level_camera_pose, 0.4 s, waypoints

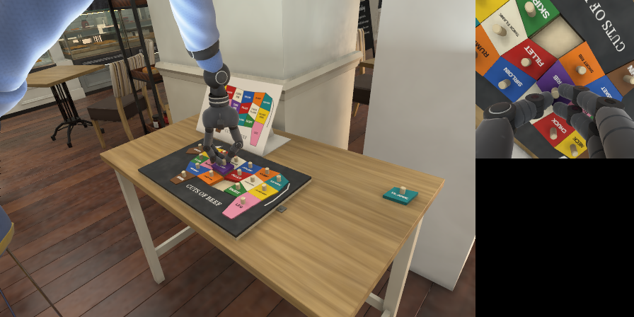R -92 467 840, -5 100 -3, -100 -5 -1, 2, tips 0 -13 176, 15 14 178, -15 8 177. Base. Camera 529, -5 49 87, 100 10 0
R477617460495600497400495499002t500500500i500500500m500500500 B500500500

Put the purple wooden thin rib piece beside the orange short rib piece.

R477620460496600498400496499000t500502499i500495498
